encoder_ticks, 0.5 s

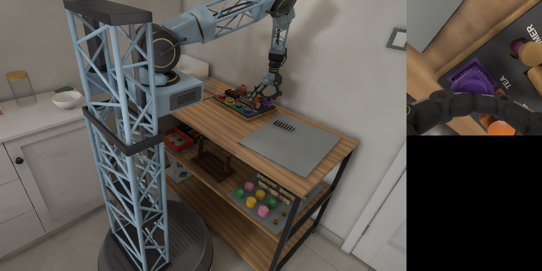R joints 19 68 32 78 -44 45 -106, 849 11 858, 2 0 -100, -69 72 -1, 0, tips 0 -11 155, 30 106 171, 0 6 157, -30 108 169. Torso joints 636. Base. Camera -412 -721 1499, 59 59 -55, 73 -68 5
2259,2821,2416,2940,1553,2564,844,0,0,-11,155,30,106,171,0,6,157,-30,108,169,636,0,0,2048

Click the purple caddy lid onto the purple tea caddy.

2259,2819,2414,2942,1554,2562,844,0,0,-3,152,30,94,177,0,-8,150,-30,99,175,635,0,0,2048
